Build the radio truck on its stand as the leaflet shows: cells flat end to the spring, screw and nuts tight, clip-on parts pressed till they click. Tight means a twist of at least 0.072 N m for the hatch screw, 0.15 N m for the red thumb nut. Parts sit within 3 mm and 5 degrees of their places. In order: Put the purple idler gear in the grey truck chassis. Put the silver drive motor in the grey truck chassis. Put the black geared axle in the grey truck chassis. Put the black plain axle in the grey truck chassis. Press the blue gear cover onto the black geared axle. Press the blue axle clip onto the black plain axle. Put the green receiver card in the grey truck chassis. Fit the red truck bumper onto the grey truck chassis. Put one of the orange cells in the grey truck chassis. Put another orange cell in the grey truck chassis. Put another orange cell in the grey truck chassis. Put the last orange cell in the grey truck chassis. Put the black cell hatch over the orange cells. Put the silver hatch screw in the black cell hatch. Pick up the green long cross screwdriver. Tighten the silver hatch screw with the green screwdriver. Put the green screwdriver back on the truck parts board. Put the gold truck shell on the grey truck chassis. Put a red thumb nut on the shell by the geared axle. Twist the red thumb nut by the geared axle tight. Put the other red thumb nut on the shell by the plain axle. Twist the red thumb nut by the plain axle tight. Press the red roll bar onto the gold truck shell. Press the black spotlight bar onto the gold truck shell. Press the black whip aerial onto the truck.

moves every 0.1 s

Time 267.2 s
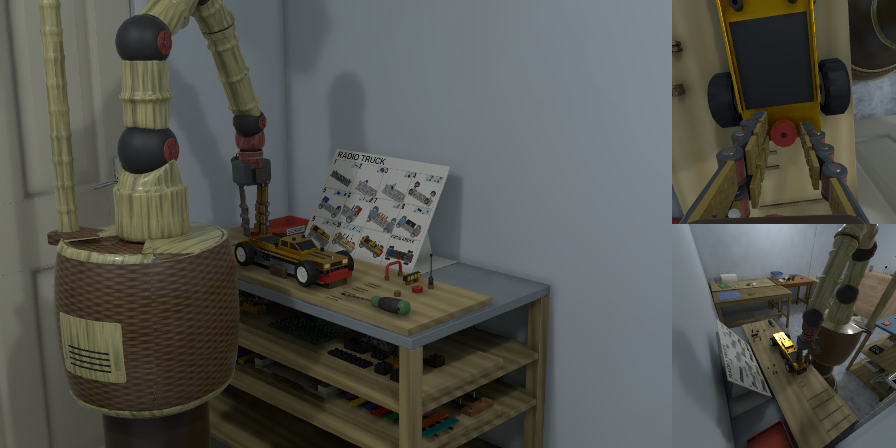C514 R445649827500600500427500432032e420493773

R501498499500441500500
R500498499500441500500
R500498499500441500500
R500499498500442501500
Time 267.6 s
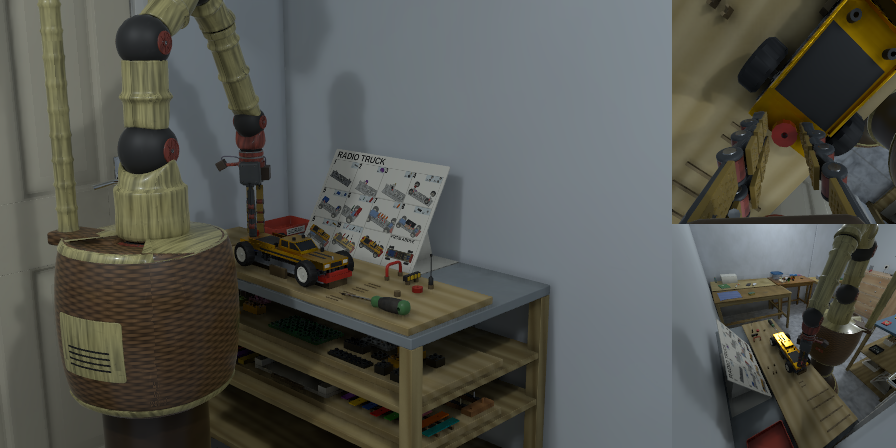C514 R445649827501600500502500400032e420493773

R500499498500442501500
R501499499500441500500
R501499499500441500500
R500499499500441500500
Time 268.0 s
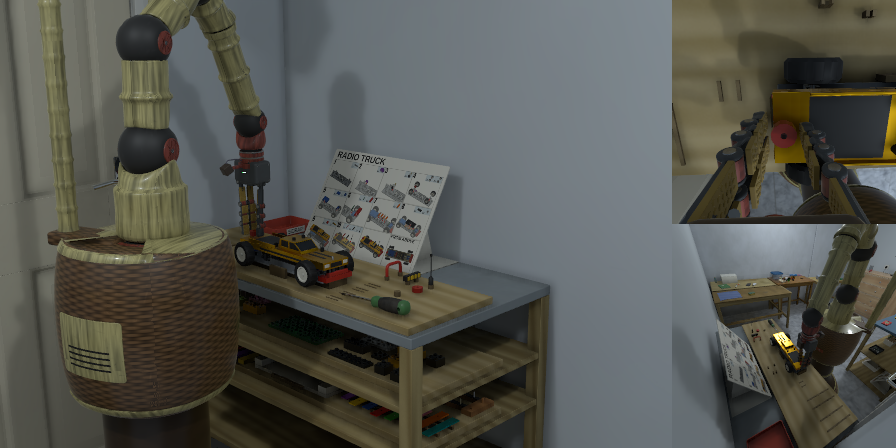C514 R445649827500600500576500435032e420493773

R500498499500441500500
R500498498500441500500
R501498498500442500500
R501499499500442500500
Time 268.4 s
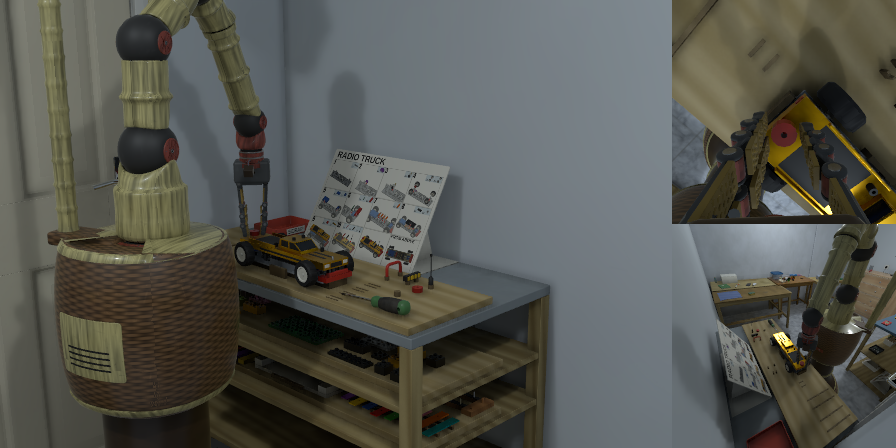C514 R445649827500600500599500513032e420493773

R501499499500441500500
R500499499500441500500
R500498499500441500500
R500498499500441500500
